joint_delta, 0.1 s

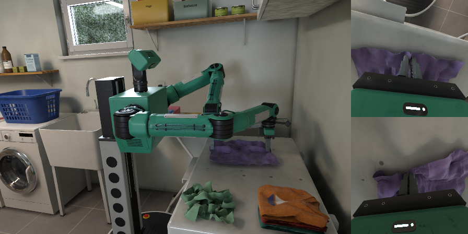R joints 88 0 -90 56 -92 89 57, 698 70 34, 1 0 -100, -1 -100 0, 2. L joints 115 25 -118 126 98 -64 94, 413 71 35, 0 1 -100, 0 100 1, 6. Torso joints 554. Base. Camera 528 -1168 551, -24 94 -26, 97 23 -6

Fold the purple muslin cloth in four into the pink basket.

R527500513500515526500499 L531512531502550473482495 B500500500
